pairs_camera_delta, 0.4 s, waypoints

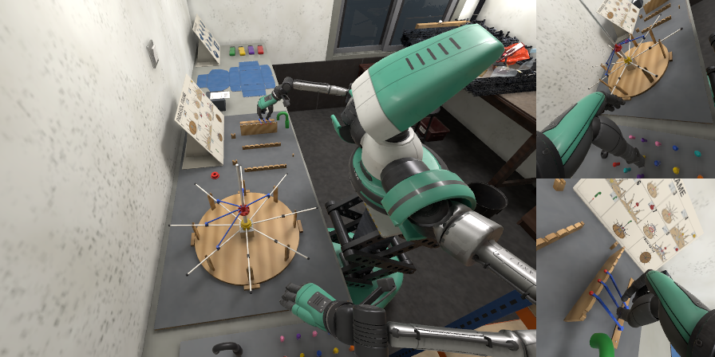R -19 -329 1350, -6 52 85, -99 8 -11, 4, tips 15 33 125, 15 60 126, 7 44 74, -10 40 66, -21 39 60. L 104 312 595, 2 69 72, 68 52 -52, 96, tips 15 12 123, 21 -106 124, 4 -106 125, -12 -107 122, -28 -104 102. Base. Camera 826, -2 -69 -73

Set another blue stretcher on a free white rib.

R: position x=-1 y=+9 z=+14 grip=-1 thumb thumb_x=+0 thumb_y=+2 thumb_z=+0 index index_x=+0 index_y=-2 index_z=+0 middle middle_x=+0 middle_y=+0 middle_z=-1 ring ring_x=+0 ring_y=+0 ring_z=+0 little little_x=+0 little_y=+0 little_z=+0 | L: position x=+0 y=+0 z=+0 | base forward=+0 left=+0 turn_left=+0.0
